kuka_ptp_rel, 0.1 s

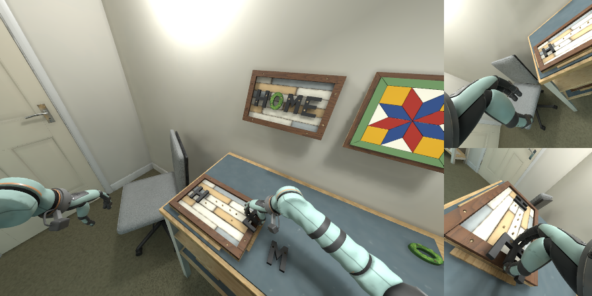R joints 33 35 -29 106 71 -84 27, 483 -125 72, -2 2 -100, 74 67 -1, 43, tips 12 13 104, 18 69 106, 3 69 105. L joints 86 110 -96 129 81 -42 52, 412 370 208, 0 1 -100, -98 18 0, 41, tips 13 -12 105, 18 -66 105, 3 -66 106. Torso joints 273. Base. Head 0 27. Camera 135 1 622, 84 0 -54, 0 -100 0

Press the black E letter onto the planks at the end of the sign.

R: PTP_REL {A1 2.15, A2 -2.04, A3 -1.19, A4 -3.38, A5 0.78, A6 0.82, A7 -3.31}
R: GRIP(28.6)
L: PTP_REL {A1 0.04, A2 0.07, A3 0.03, A4 0.08, A5 0.03, A6 -0.06, A7 0.02}
L: GRIP(41.8)
